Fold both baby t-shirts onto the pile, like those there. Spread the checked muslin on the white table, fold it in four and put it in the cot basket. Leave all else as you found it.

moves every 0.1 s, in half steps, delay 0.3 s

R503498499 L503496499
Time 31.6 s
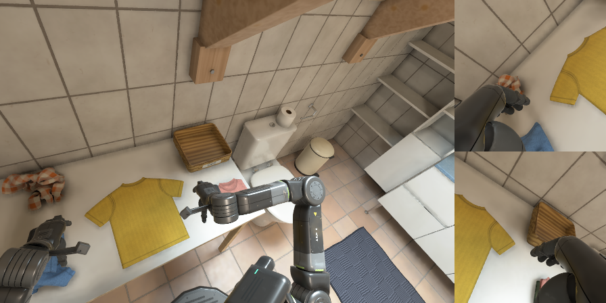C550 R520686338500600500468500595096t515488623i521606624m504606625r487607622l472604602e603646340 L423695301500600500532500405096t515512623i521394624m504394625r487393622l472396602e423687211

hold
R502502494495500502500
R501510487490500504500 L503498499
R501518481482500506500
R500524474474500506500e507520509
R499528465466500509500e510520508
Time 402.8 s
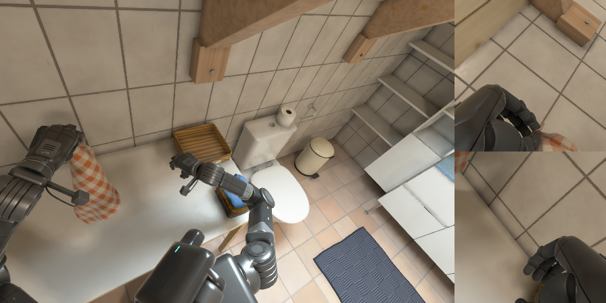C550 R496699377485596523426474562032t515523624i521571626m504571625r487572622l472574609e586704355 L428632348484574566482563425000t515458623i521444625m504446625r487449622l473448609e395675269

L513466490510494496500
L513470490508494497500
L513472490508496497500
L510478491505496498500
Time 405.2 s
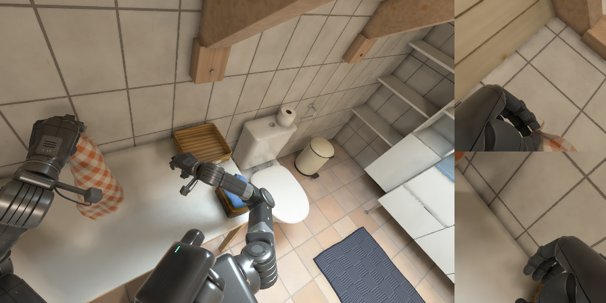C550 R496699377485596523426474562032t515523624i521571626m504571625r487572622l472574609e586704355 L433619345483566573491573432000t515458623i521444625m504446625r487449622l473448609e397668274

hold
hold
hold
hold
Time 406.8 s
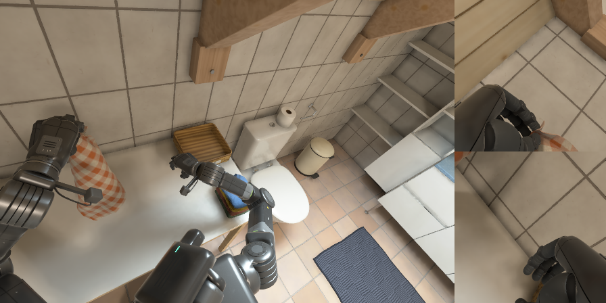C550 R496699377485596523426474562032t515523624i521571626m504571625r487572622l472574609e586704355 L433619345483566573491573432000t515458623i521444625m504446625r487449622l473448609e397668274

hold
hold
hold
hold
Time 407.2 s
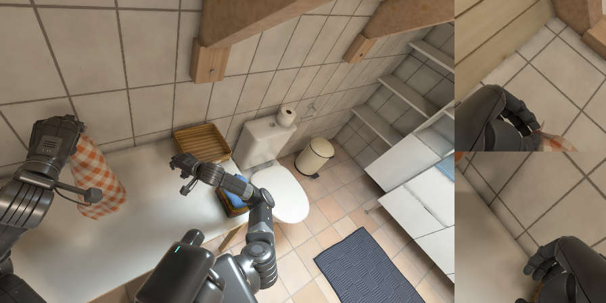C550 R496699377485596523426474562032t515523624i521571626m504571625r487572622l472574609e586704355 L433619345483566573491573432000t515458623i521444625m504446625r487449622l473448609e397668274

hold
hold
hold
hold
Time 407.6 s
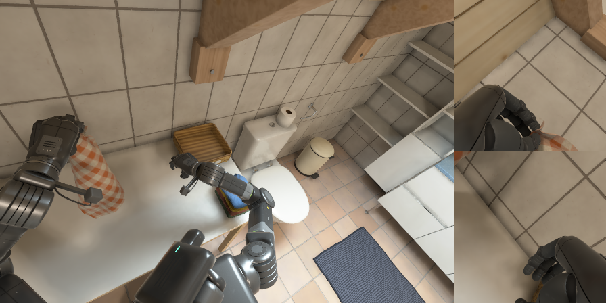C550 R496699377485596523426474562032t515523624i521571626m504571625r487572622l472574609e586704355 L433619345483566573491573432000t515458623i521444625m504446625r487449622l473448609e397668274

hold
hold
hold
hold
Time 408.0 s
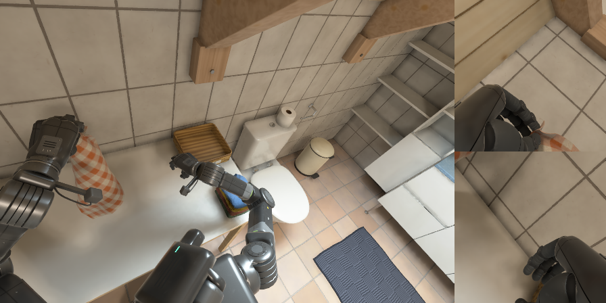C550 R496699377485596523426474562032t515523624i521571626m504571625r487572622l472574609e586704355 L433619345483566573491573432000t515458623i521444625m504446625r487449622l473448609e397668274

hold
hold
hold
hold
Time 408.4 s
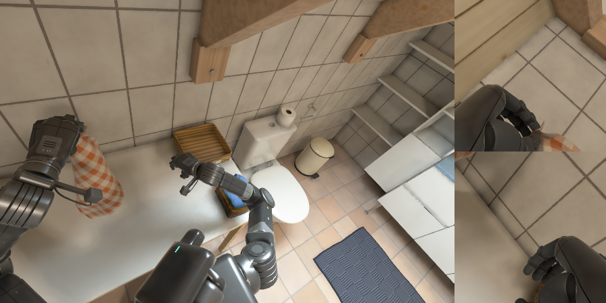C550 R496699377485596523426474562032t515523624i521571626m504571625r487572622l472574609e586704355 L433619345483566573491573432000t515458623i521444625m504446625r487449622l473448609e397668274

hold
hold
hold
hold
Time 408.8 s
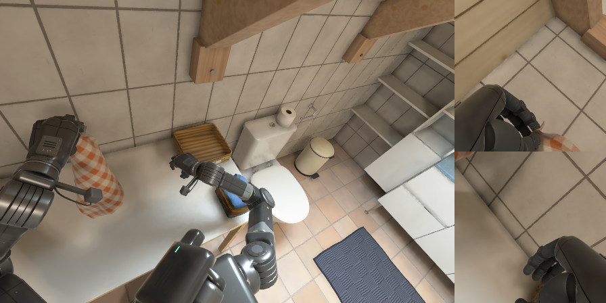C550 R496699377485596523426474562032t515523624i521571626m504571625r487572622l472574609e586704355 L433619345483566573491573432000t515458623i521444625m504446625r487449622l473448609e397668274

hold
hold
hold
hold
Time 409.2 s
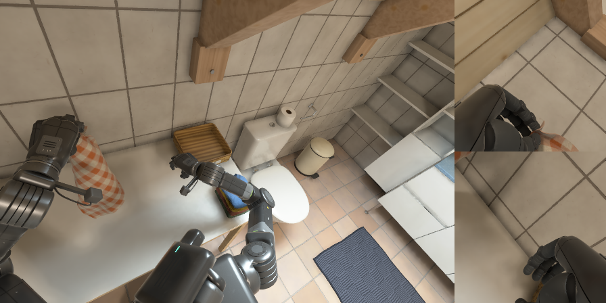C550 R496699377485596523426474562032t515523624i521571626m504571625r487572622l472574609e586704355 L433619345483566573491573432000t515458623i521444625m504446625r487449622l473448609e397668274

hold
hold
hold
hold
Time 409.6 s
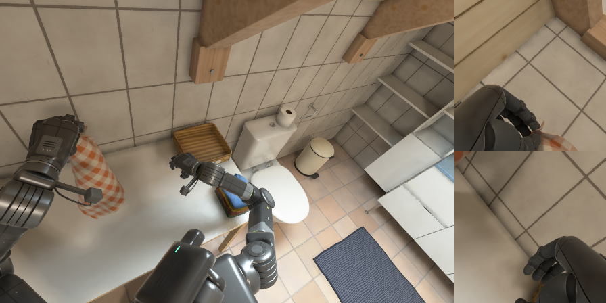C550 R496699377485596523426474562032t515523624i521571626m504571625r487572622l472574609e586704355 L433619345483566573491573432000t515458623i521444625m504446625r487449622l473448609e397668274

hold
hold
hold
hold
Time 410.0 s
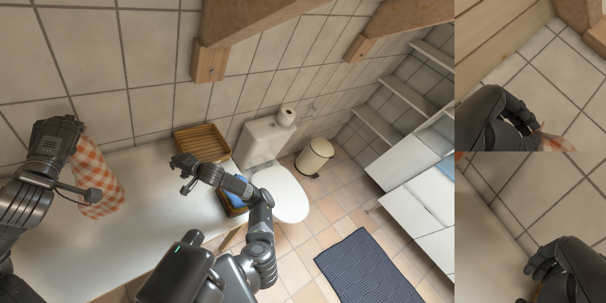C550 R496699377485596523426474562032t515523624i521571626m504571625r487572622l472574609e586704355 L433619345483566573491573432000t515458623i521444625m504446625r487449622l473448609e397668274

hold
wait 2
L501498498
L499498502 B498500500
L497498503 B497500500
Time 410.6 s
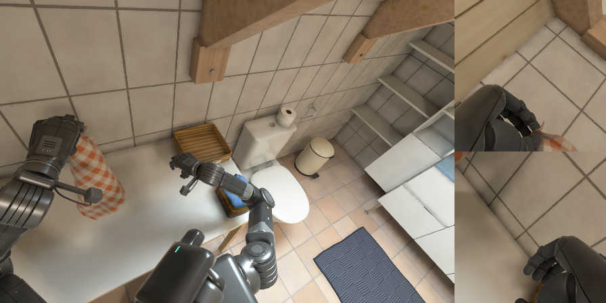C550 R496699377485596523426474562032t515523624i521571626m504571625r487572622l472574609e586704355 L433619345483566573491573432000t515458623i521444625m504446625r487449622l473448609e397668274

L496498505 B495500500
L494498508 B493500500
L493498512 B491500500
L492498514 B490500500
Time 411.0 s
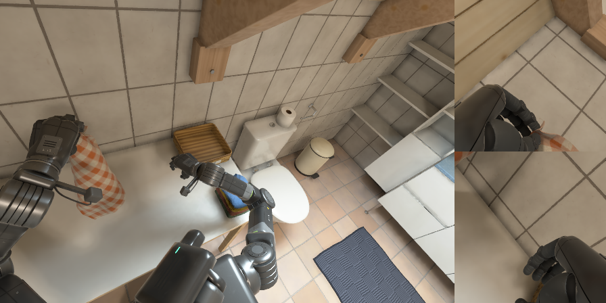C550 R497699376485596523426474562032t515523624i521571626m504571625r487572622l472574609e586704354 L433619345483566573491573432000t515458623i521444625m504446625r487449622l473448609e398668273

L490496518 B489500500
L487498521 B487500500
L487498521 B486500500
L486498522 B485500500
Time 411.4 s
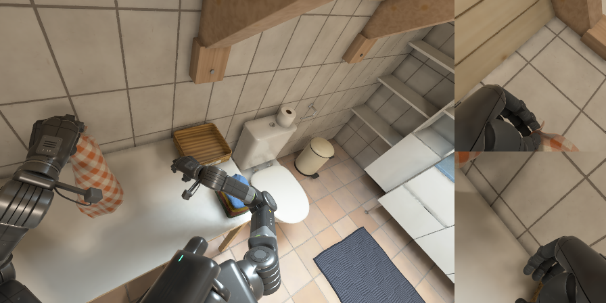C550 R499699373485596523426474562032t515523624i521571626m504571625r487572622l472574609e588704352 L433619345483566573491573432000t515458623i521444625m504446625r487449622l473448609e399668271

L485498524 B484500500
L485498526 B484500500
L485498526 B483500500
L485496526 B483500500
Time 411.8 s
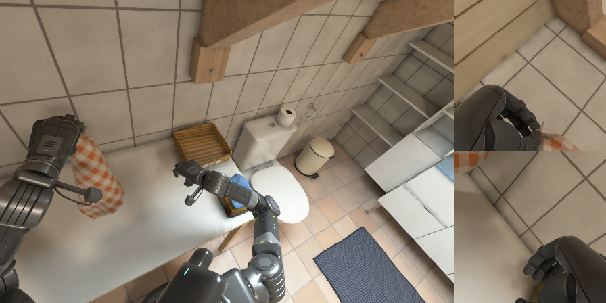C550 R502699368485596523426474562032t515523624i521571626m504571625r487572622l472574609e590704347 L433619345483566573491573432000t515458623i521444625m504446625r487449622l473448609e403669267

L485498526 B483500500
L484498528 B483499500
L483498525 B483499500
L485496526 B483500500
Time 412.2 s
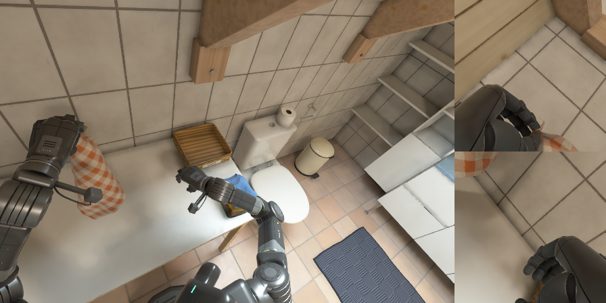C550 R505699362485596523426474562032t515523624i521571626m504571625r487572622l472574609e594704341 L433619345483566573491573432000t515458623i521444625m504446625r487449622l473448609e407669263

L486496522 B484500500
L484498522 B486500500
L484500522 B487500501
L490498520 B488500500
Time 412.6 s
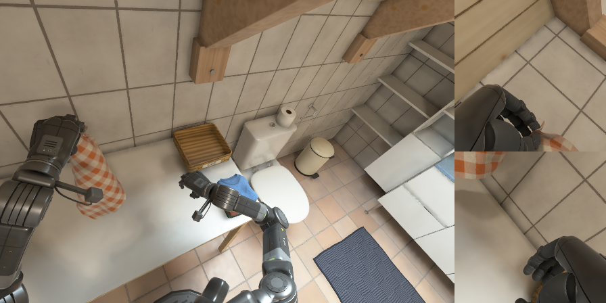C550 R509699356485596523426474562032t515523624i521571626m504571625r487572622l472574609e598704335 L434619345483566573491573432000t515458623i521444625m504446625r487449622l473448609e412669258

L490498518 B488500500
L493496512 B490500500
L494496510 B492500500
L494498508 B494500500
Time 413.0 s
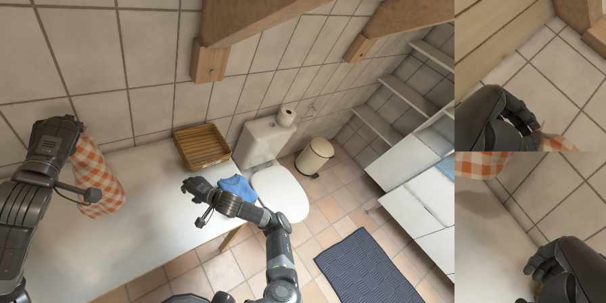C550 R511699351486596523426474562032t515523624i521571626m504571625r487572622l472574609e600704330 L433619345483566573491573432000t515458623i521444625m504446625r487449622l473448609e416669255

L495500507 B495500500
L497498503
B499500500
hold
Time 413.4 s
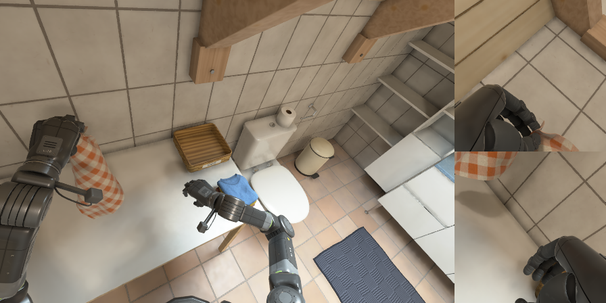C550 R513699348485596523426474562032t515523624i521571626m504571625r487572622l472574609e602704326 L433619345483566573491573432000t515458623i521444625m504446625r487449622l473448609e419668252

hold
hold
hold
hold
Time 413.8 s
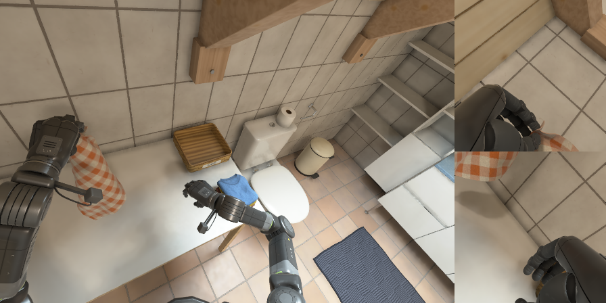C550 R513699348485596523426474562032t515523624i521571626m504571625r487572622l472574609e602704326 L433619345482566573491573432000t515458623i521444625m504446625r487449622l473448609e419668252

hold
hold
hold
R496496498494502508500t500499500i500501500m500501500l500501500
